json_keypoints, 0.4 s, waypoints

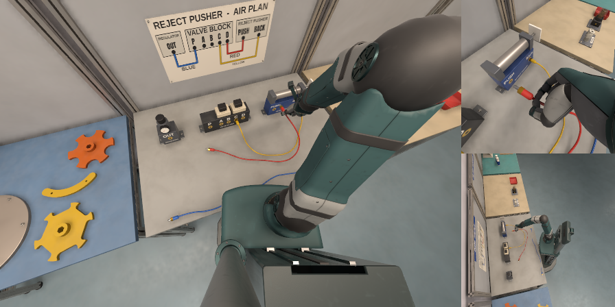R 505 -80 1018, 25 48 -84, 41 -84 -36, 0, tips 18 37 108, 19 51 108, 7 45 63. Base. Head 0 64. Camera 2 173 1628, 44 0 -90, 0 -100 0
{"arm": {"points": [474.9, -137.7, 1118.9, 500.5, -71.1, 1021.8, 508.6, -87.9, 1014.5], "thumb": [18.0, 36.6, 107.5], "index": [19.1, 51.3, 108.3], "middle": [6.8, 45.2, 62.9]}, "base": [0.0, 0.0, 0.000], "head": [0.003, 1.117]}

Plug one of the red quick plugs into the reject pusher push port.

{"arm": {"points": [512.8, -156.9, 1018.6, 540.5, -91.0, 921.7, 548.7, -107.8, 914.6], "thumb": [19.7, 55.6, 95.1], "index": [23.0, 34.3, 95.4], "middle": [6.8, 45.2, 62.4]}, "base": [0.3, 0.0, 0.001]}
